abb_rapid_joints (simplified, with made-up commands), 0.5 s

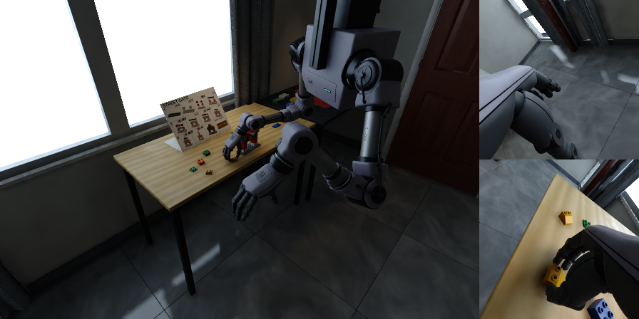R joints -23 16 113 23 -52 -13, 346 -312 20, 0 0 -100, 96 28 0, 34, tips 16 26 123, 23 75 125, 5 75 124, -11 40 65, -27 38 58. L joints 8 26 131 23 -99 17, 460 340 288, 0 0 -100, -100 0 0, 96, tips 15 12 123, 26 -105 124, 5 -106 125, -16 -106 122, -40 -102 103. Torso joints 533. Base. Camera 651 831 789, -24 -80 -55, -96 29 -1
T_ROB_R: MoveAbsJ [-23.3,16.4,112.8,22.6,-52.5,-12.8], v10, fine, tool0;
T_ROB_R: g_MoveTo 34.2;
T_ROB_R: Set_thumb [15.5,25.6,123.1];
T_ROB_R: Set_index [23.0,74.6,125.3];
T_ROB_R: Set_middle [5.0,75.1,124.5];
T_ROB_R: Set_ring [-11.3,40.2,64.8];
T_ROB_R: Set_little [-27.0,37.5,58.4];
T_ROB_L: MoveAbsJ [8.3,26.3,131.2,23.2,-99.0,17.2], v10, fine, tool0;
T_ROB_L: g_MoveTo 96.0;
T_ROB_L: Set_thumb [15.0,12.0,123.1];
T_ROB_L: Set_index [25.9,-105.4,124.4];
T_ROB_L: Set_middle [5.0,-106.2,125.3];
T_ROB_L: Set_ring [-16.1,-106.3,121.7];
T_ROB_L: Set_little [-39.7,-102.0,103.2];
Set_torso [533.5];
Set_base [0.0,0.0,0.0];

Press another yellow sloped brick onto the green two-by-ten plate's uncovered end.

T_ROB_R: MoveAbsJ [-23.2,16.1,112.3,22.4,-52.2,-13.1], v10, fine, tool0;
T_ROB_R: g_MoveTo 12.9;
T_ROB_R: Set_thumb [14.8,33.8,124.4];
T_ROB_R: Set_index [21.7,60.6,125.3];
T_ROB_R: Set_middle [5.0,60.5,125.4];
T_ROB_R: Set_ring [-11.3,40.2,66.7];
T_ROB_R: Set_little [-27.0,37.5,59.4];
Set_base [0.1,0.1,0.0];
